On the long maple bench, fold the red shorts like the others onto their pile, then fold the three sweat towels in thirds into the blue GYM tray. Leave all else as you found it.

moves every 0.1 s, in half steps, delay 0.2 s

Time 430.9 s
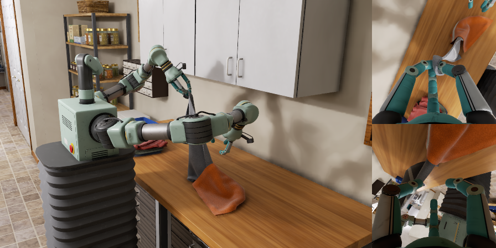C516 R534627617464576554425511435054t500465646i531517646m470517647e505585535 L497582682561579493489500401000t500509648i506495648m496493648e423577729

hold
hold
hold
hold
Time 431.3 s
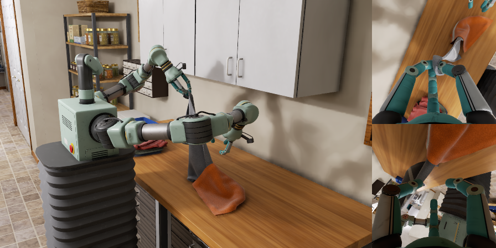C516 R534627617464576554425511435054t500465646i531517646m470517647e505585535 L497582682561579493489500401000t500509648i506495648m496493648e423577729

hold
hold
hold
hold
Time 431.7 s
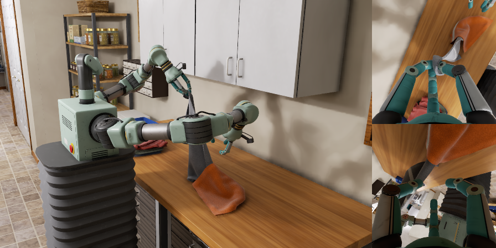C516 R534627617464576554425511435054t500465646i531517646m470517647e505585535 L497582682561579493489500401000t500509648i506495648m496493648e423577729

hold
hold
hold
R493496500502502499500 L499492498496494501500
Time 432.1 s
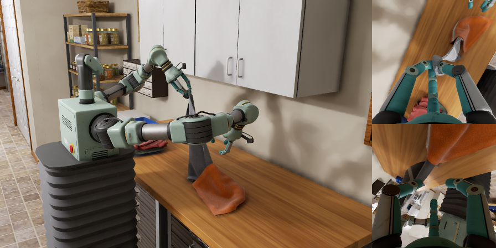C516 R534627617464576554425511435054t500465646i531517646m470517647e505585535 L497582682561579493489500401000t500509648i506495648m496493648e423577729

R490496500503506500500 L502488496491488501500
R486498498505510504500 L507480493488478504500
R483498497506514505500 L511476492483472504500
R481498497508516504500 L513474491482470505500
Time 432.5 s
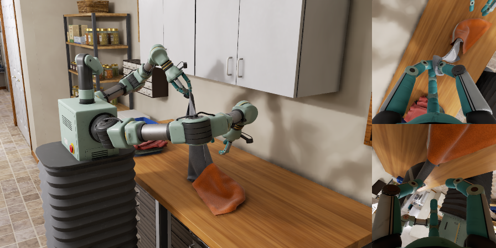C516 R534627617465576555424511436054t500465646i531517646m470517647e505585534 L498582682561579493492498400000t500509648i506495648m496493648e424576728

R482498498508516504500 L513474491479468505500
R482498498508516504500 L513474494479468505500
R481496501507516507500 L513474494481468504500
R481496501506516505500 L511476495481468504500
